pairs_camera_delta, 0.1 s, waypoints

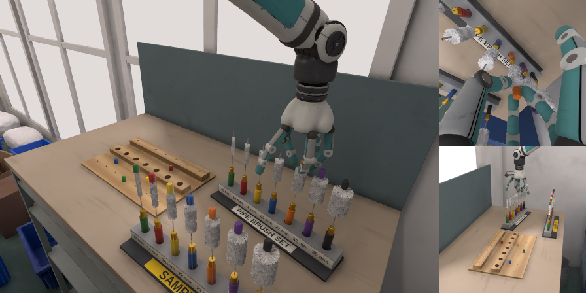R 178 38 579, 0 89 45, 54 38 -75, 20, tips 0 -15 145, 90 -29 144, 13 15 146, -10 15 146, -91 -30 145. Base. Camera 517, 2 -88 -47

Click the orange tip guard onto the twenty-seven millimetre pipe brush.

position x=-8 y=-18 z=-4 thumb thumb_x=+0 thumb_y=-1 thumb_z=+0 index index_x=+7 index_y=-3 index_z=-4 middle middle_x=-1 middle_y=+0 middle_z=+1 ring ring_x=-1 ring_y=+1 ring_z=+0 little little_x=-7 little_y=-2 little_z=-4 | base forward=+0 left=+0 turn_left=+0.0
